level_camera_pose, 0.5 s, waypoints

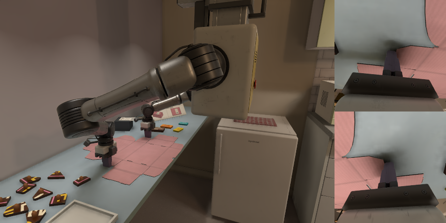R -123 472 1217, 1 100 2, 40 -2 92, 0. L -284 474 854, -1 100 -3, 40 3 91, 0. Base. Camera 1347, 0 24 97, 100 0 0
R469618554501600502540498592000 L429618463499600497540503591000 B500500500

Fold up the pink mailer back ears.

R468609551501600502540498592000 L430609466499600498541502591000
